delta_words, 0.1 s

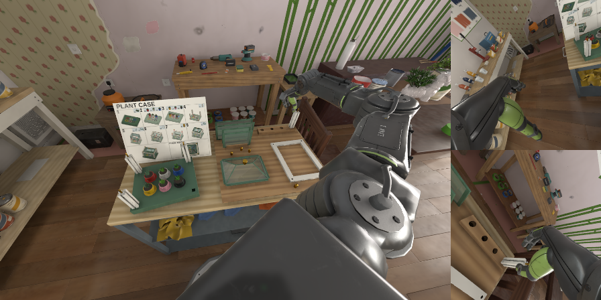R 343 436 705, 35 93 10, -32 2 95, 40, tips 15 19 124, 23 74 125, 7 75 125, -10 40 66, -22 39 59. L -493 280 -144, 0 100 0, 63 0 -78, 96, tips 15 12 123, 21 -106 124, 4 -106 125, -13 -107 122, -28 -104 102. Base. Head -39 48. Camera 625, 0 74 67, 100 0 0

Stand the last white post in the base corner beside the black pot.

R right 38 down 2 away 19 cw 7 open 1t500500500i500500500m500500500r500500500l501500499 L right 0 tipaway 0
